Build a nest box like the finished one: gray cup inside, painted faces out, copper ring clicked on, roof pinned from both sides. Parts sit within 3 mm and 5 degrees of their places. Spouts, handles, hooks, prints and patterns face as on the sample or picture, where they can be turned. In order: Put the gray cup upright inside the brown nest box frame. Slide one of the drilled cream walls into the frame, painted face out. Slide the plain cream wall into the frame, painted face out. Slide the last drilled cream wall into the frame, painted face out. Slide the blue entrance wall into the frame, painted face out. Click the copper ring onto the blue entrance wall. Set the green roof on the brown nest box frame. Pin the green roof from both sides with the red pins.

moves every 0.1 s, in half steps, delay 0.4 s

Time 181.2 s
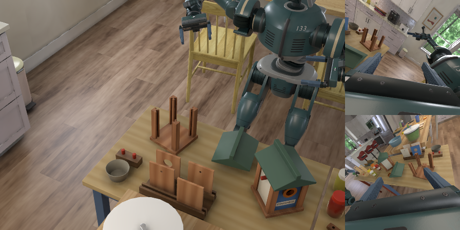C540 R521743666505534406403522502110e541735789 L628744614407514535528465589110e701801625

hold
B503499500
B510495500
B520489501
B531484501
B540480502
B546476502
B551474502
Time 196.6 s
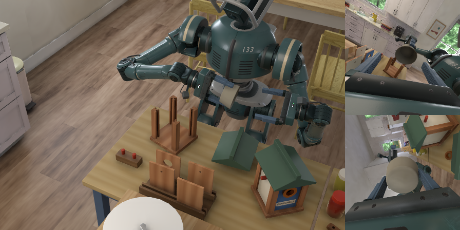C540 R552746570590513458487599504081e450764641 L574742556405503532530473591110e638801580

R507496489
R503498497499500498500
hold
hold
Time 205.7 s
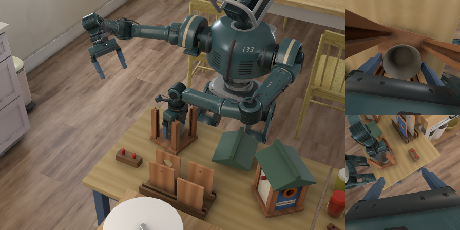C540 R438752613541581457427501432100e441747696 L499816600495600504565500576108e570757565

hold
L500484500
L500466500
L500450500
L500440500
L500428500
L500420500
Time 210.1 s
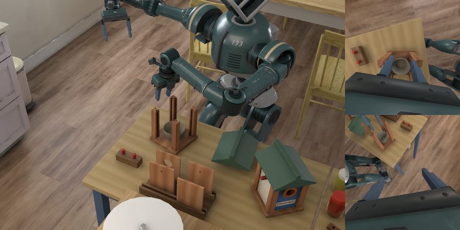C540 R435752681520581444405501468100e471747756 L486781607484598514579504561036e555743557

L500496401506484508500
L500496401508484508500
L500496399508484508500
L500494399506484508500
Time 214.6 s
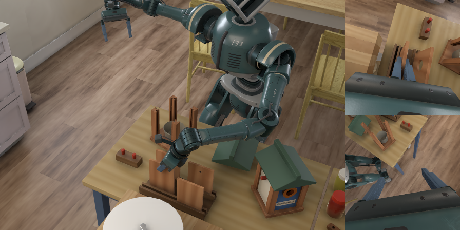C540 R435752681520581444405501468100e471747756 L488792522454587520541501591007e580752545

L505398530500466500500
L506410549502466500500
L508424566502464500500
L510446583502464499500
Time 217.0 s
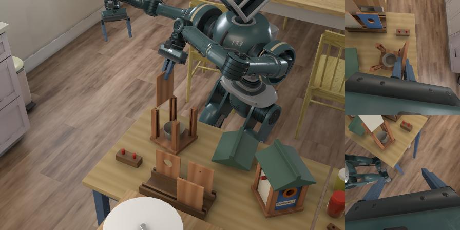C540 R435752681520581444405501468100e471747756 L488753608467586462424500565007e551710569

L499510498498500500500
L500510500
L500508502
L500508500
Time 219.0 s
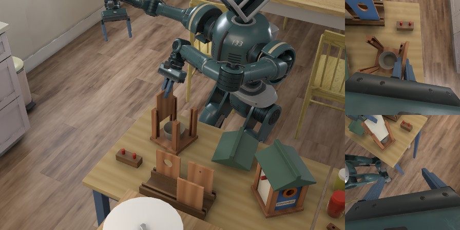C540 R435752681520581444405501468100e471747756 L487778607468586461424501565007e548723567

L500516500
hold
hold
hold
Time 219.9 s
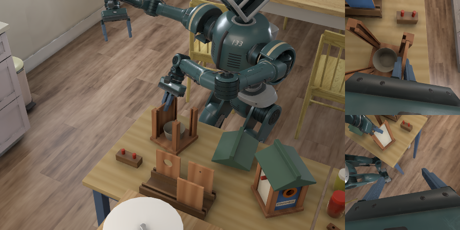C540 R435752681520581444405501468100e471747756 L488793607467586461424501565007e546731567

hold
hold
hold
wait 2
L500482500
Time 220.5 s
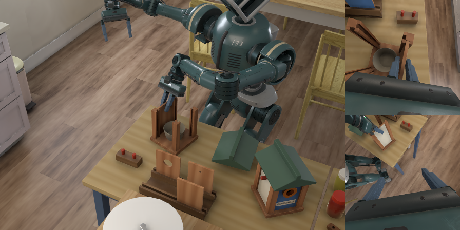C540 R435752681520581444405501468100e471747756 L488793607467586461424501565021e546731567

L500462498502502499514
L503448488502504499500
L507448471500510500500
L514462444500522498500
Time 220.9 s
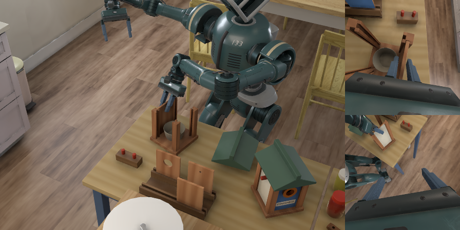C540 R435752681520581444405501468100e471747756 L488793607467586461424501565022e546731567

L519478416501530496500
L522490402501534496500
L522494402500536498500
L524496405500536498500e605510450
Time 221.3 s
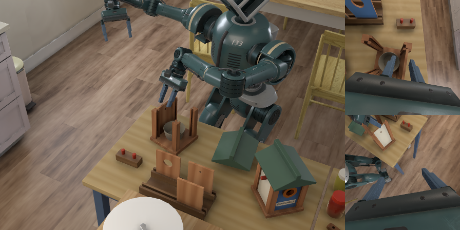C540 R435752681520581444405501467100e471747756 L489782603465587464429501570036e550726563

L524496403501536496500e600508463
L522496402501536496500e594512472
L522496402500534498500
L524498403500534498500
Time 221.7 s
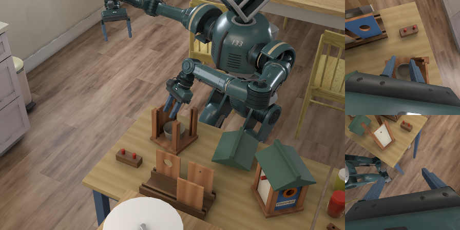C540 R435752681520581444405501468100e471747756 L494780581459588475449502586036e571727549

L524498403499536496500
L522496402499536496500
L522496402500536498500
L524498403500536498500
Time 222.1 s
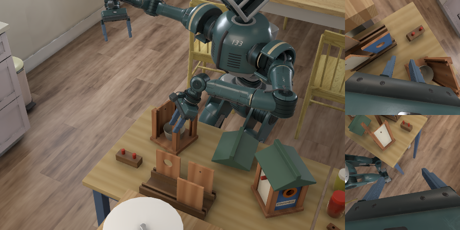C540 R435752681520581444405501467100e471747756 L499779559456589487474502597036e592729542

L527498402499536498500
L526498403499536498500
L524498403499536498500
L524502403499536496500
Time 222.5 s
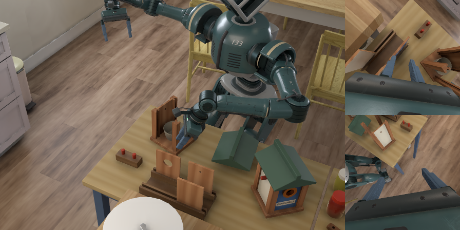C540 R435752681520581444405501468100e471747756 L505779537457590499501501600036e603733541

L521504406499534498500
L517508430499526498500
L512512453499518498500
L506508477
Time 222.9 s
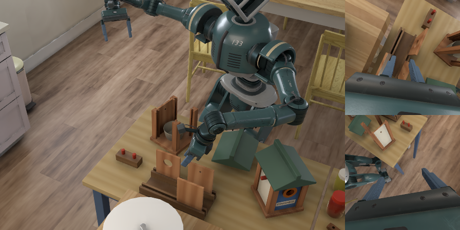C540 R435752681520581444405501468100e471747756 L511779516461591511528501596036e602736540

hold
L500500498
L500500498500500500500
hold
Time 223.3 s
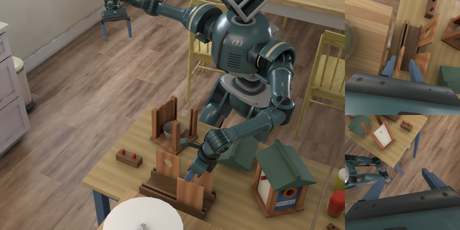C540 R435752681520581444405501468100e471747756 L514781502465592518544499590036e590737541

hold
L500520500
L500542500500500502500
L502558500
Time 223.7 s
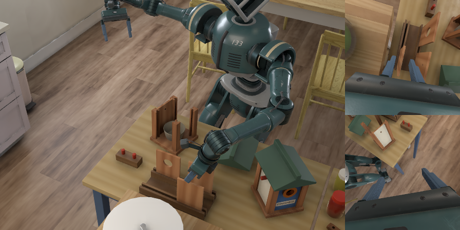C540 R435752681520581444405501468100e471747756 L514781502465592518545500589036e590737542

L500562500
L500550500
L500534500e500506500
L500516500
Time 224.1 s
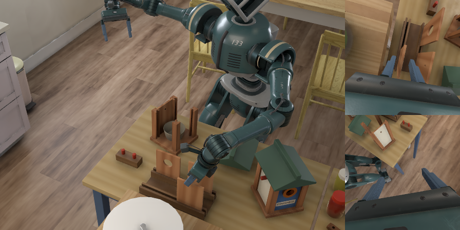C540 R435752681520581444405501468100e471747756 L514787502464592518545500589036e590739541

hold
hold
L500500502500500500464
hold
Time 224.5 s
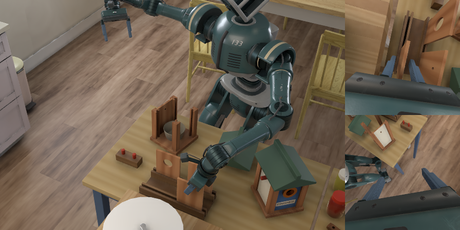C540 R435752681520581444405501468100e471747756 L514797502464592518545500589036e591743541

hold
hold
hold
hold
hold
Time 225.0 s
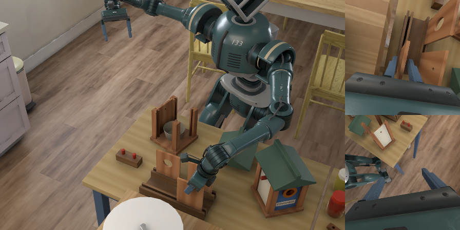C540 R435752681520581444405501468100e471747756 L514797502464592518545500589025e591743541

hold
L500478500
L500456500
L500436500
L500428500500498500500
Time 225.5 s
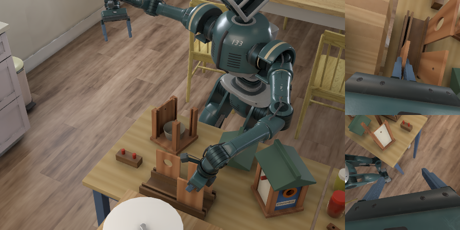C540 R435752681520581444405501468100e471747756 L514797502464592518545500589007e591743541

L502424500500486500500
L505426505500472500500
L508434508500466500500
L508442510500464500500
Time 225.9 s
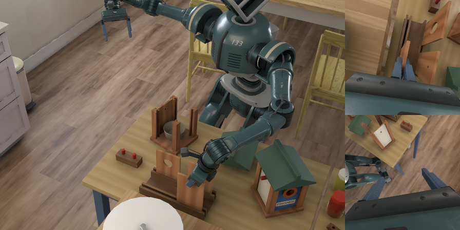C540 R435752681520581444405501468100e471747756 L514788502464592518545500589007e591739541

L509450515500464500500
L510452517500464500500
L511454521502464500500
L510456525502464500500
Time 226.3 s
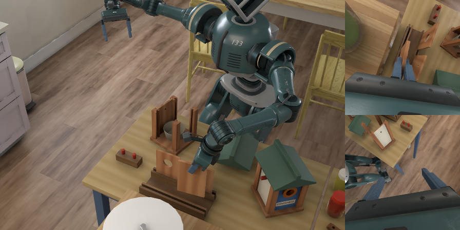C540 R435752681520581444405501467100e471747756 L515772503461592511528501596007e596733541

L510460527500464500500
L509462531500462498500
L508464533500462498500
L507466537500464500500
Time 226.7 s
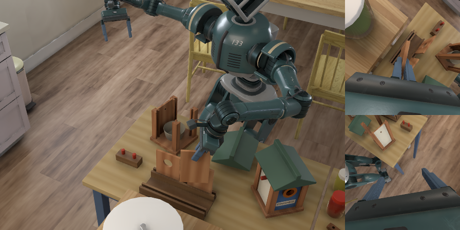C540 R435752681520581444405501468100e471747756 L517761507460591499500501600007e604728541

L506470541502464500500e511478507
L504474542502462500500
L500476543500462500500
L497478545500464500500
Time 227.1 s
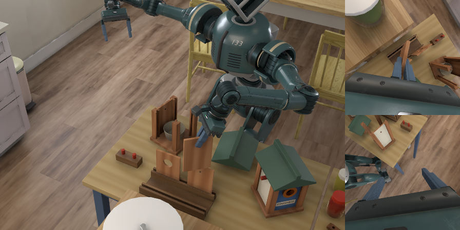C540 R435752681520581444405501467100e471747756 L519752513462592488472501596007e608724542

L497484547500464500500
L495486546500462500500
L492488548502462499500
L490490549502464499500
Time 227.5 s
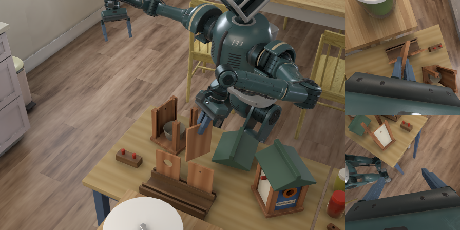C540 R435752681520581444405501468100e471747756 L520746522466591477446501584007e609720543

L488494549500464500500
L486494548500464500500
L486496548500462500500
L484498548500462500500
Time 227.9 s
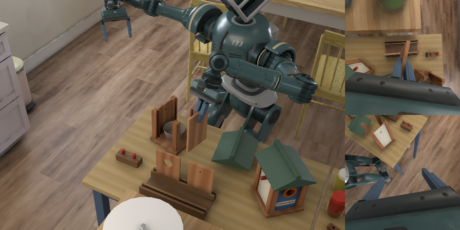C540 R435752681520581444405501468100e471747756 L519743533474591469424501565007e604715545

L482500547500464500500e452472519
L480502547500464500500e453470523
L480504547500462500500e453464530
L480506547500462500500e455456538
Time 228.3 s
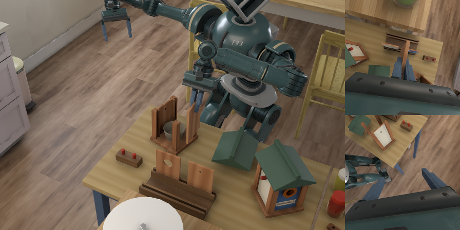C540 R435752681520581444405501468100e471747756 L516741544484591463409501542007e595710547

L479504544500464500500e456458543
L479506544500464500500e453470540
L476508546501464502500e452472542
L474510545500464502500e452476544
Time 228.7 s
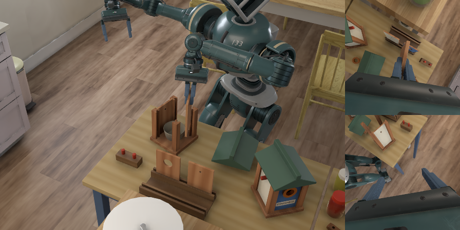C540 R435752681520581444405501468100e471747756 L511742554495591459401501514007e584703552

L475510543500462500500e450484545
L475512543500462500500e451484549
L473512543500464500500e451490546
L473514543500464500500e451502539
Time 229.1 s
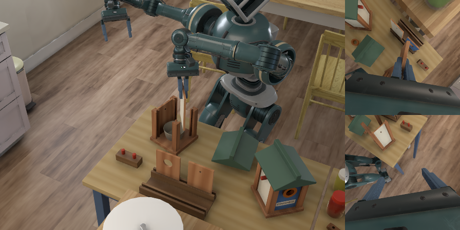C540 R435752681520581444405501468100e471747756 L506743564506591459401500486007e574695562

L471516540500464500500e451508539
L471518540500464500500e455504549
L471518540500464502500e457506547
L472518536500466502500
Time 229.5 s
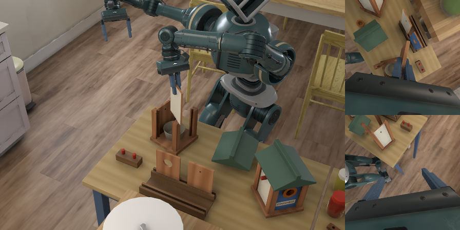C540 R435752681520581444405501468100e471747756 L500746574517591463409500458007e563692572

L479518526502474500500
L488516516500484500500
L496508507500492500500
L500502502
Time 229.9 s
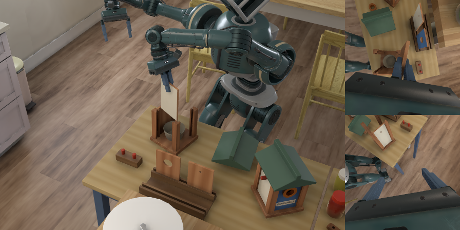C540 R435752681520581444405501468100e471747756 L494750583527591469424500434007e552694582

hold
hold
hold
L502504500
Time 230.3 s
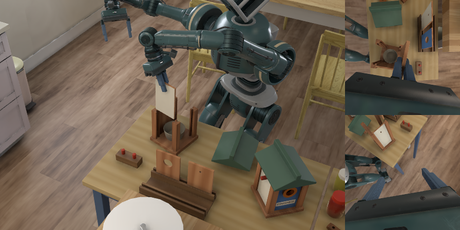C540 R435752681520581444405501468100e471747756 L491753588531591473435500424007e547697586

L502508499
L502510499
L500510498
L500510500
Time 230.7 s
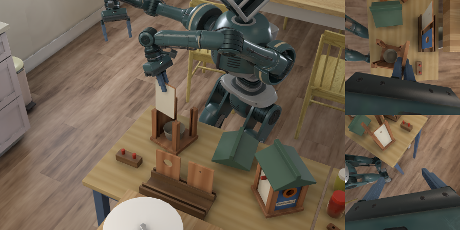C540 R435752681520581444405501468100e471747756 L491753588531591473435500424007e547697586

L500510500
L500510500
L500508500
L500504500
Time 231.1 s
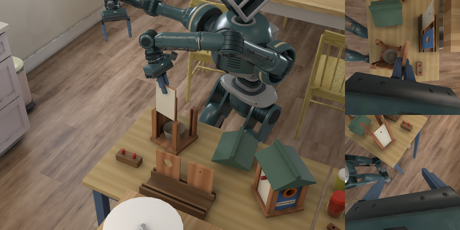C540 R435752681520581444405501468100e471747756 L491755587531591473435500424007e548697585

hold
hold
L500518500
L500540502
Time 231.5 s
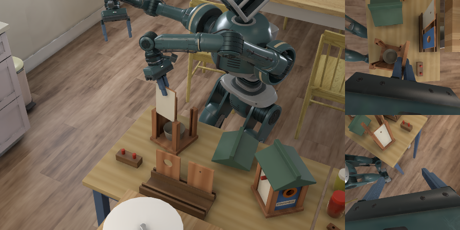C540 R435752681520581444405501468100e471747756 L491757587531591473435500424007e547698584

L500560502
L500570500
L500574500
L500576500
L500576500
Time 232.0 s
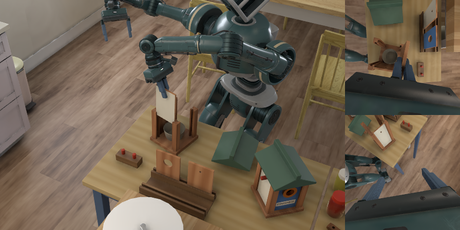C540 R435752681520581444405501468100e471747756 L491763587531591473435500424007e546701583

L500572500
L500560500
L500546500
L498528500
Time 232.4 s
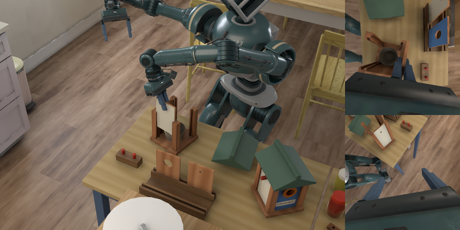C540 R435752681520581444405501468100e471747756 L491778587531591473435500424007e544706582

L500516500
hold
hold
L500502500
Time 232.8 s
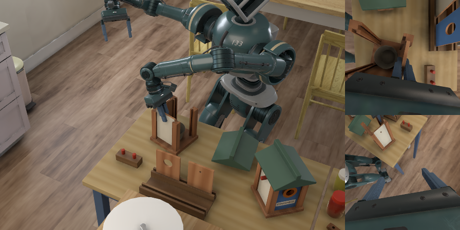C540 R435752681520581444405501468100e471747756 L491792587531591473434500425007e541713581

hold
L500502500500500500514
hold
hold
hold
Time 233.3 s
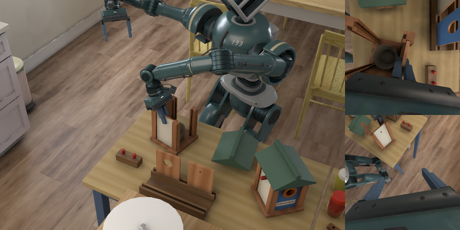C540 R435752681520581444405501468100e471747756 L491794587531591473434500425007e540714581

hold
hold
L500480500
L502460499500498500515
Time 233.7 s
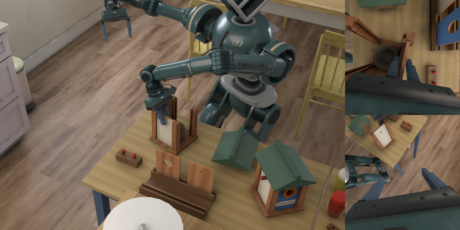C540 R435752681520581444405501468100e471747756 L491794587531591473434500425021e540714581

L506446491
L512446478500498498500
L527458449499494498500
L540476423497492497500
L547486411497490495500
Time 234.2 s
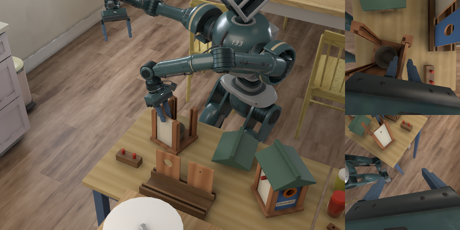C540 R435752681520581444405501468100e471747756 L492788587531591473435500424030e541712581

L548490409499490496500
L548492409499490498500
L547494411497490495500
L547494411497492495500
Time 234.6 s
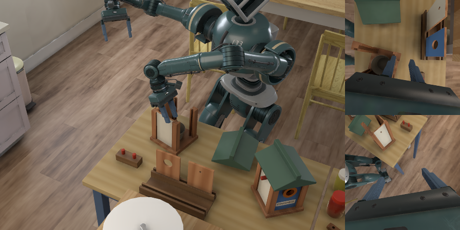C540 R435752681520581444405501467100e471747756 L498780574534590473439500421036e548706575

L548494409497492497500
L548494409497490497500e540512465
L547496411497490495500e537518466
L545498412497492495500e532520471
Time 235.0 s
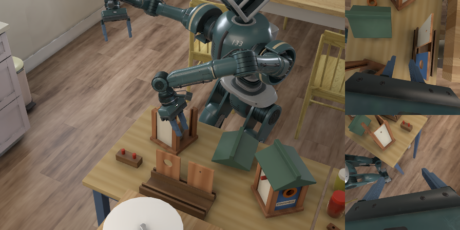C540 R435752681520581444405501468100e471747756 L509779554539589475445501417036e558705565

L541502418497492497500e530528470
L532506436499492498500
L523512458
L509508480498498500500
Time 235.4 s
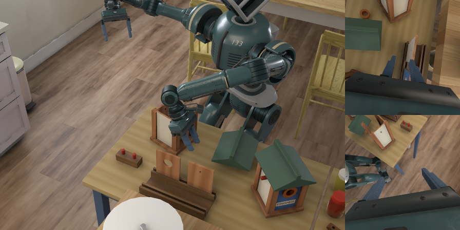C540 R435752681520581444405501468100e471747756 L520778533543587476451501413036e567708557

hold
hold
hold
L500520500500502500500
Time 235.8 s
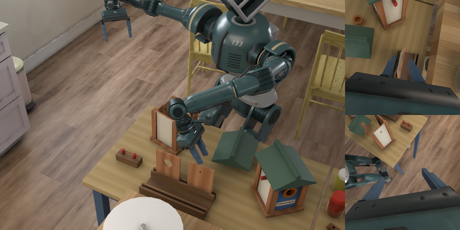C540 R435752681520581444405501468100e471747756 L526779521545586478455501411036e572713553

L502542500
L502560499e499536487
L500564500e498546485
L500552500
L500534500
